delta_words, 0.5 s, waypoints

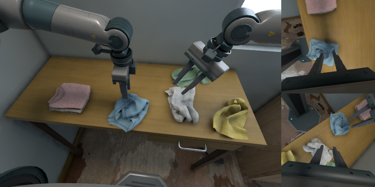R 158 416 349, -34 94 4, -58 -24 78, 40. L -61 464 359, 0 100 0, 12 0 99, 40. Base. Head 7 53. Camera 1413, 0 80 60, 100 0 0

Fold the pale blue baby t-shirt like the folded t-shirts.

R right 0 L right 5 down 8 away 3 cw 12 close 6 B500500500 E500500
